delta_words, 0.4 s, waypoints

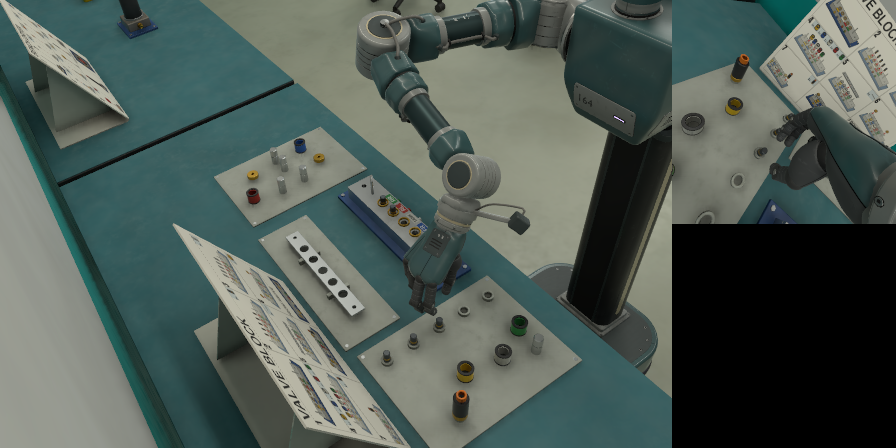R 84 855 646, 1 100 1, -69 1 -72, 33, tips 15 23 124, 24 71 125, 7 71 125, -10 40 66, -21 39 60. Base. Camera 1733, -8 71 70, 99 11 0

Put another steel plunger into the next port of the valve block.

R right 2 down 25 near 13 ccw 1 open 1t500500500i500500500m500500500r500500500l501500499 B500500500
